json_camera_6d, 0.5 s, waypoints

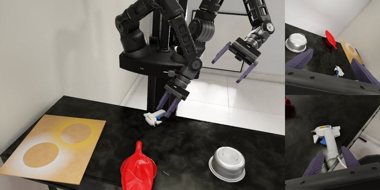R 99 78 1089, -52 85 13, -58 -46 68, 51. L 334 -99 904, -69 67 -27, -72 -65 24, 110. Camera 673, 2 -84 -54
{"right": {"position": [0.099, 0.078, 1.089], "rotation": [-0.633, -0.278, -0.723, -0.575, -0.456, 0.679], "gripper": 0.051}, "left": {"position": [0.334, -0.099, 0.904], "rotation": [0.022, -0.359, -0.933, -0.719, -0.654, 0.235], "gripper": 0.110}}

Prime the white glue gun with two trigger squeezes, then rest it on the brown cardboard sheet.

{"right": {"position": [0.097, 0.081, 1.089], "rotation": [-0.634, -0.275, -0.723, -0.580, -0.449, 0.679], "gripper": 0.011}, "left": {"position": [0.334, -0.099, 0.904], "rotation": [0.021, -0.361, -0.933, -0.719, -0.654, 0.237], "gripper": 0.110}}
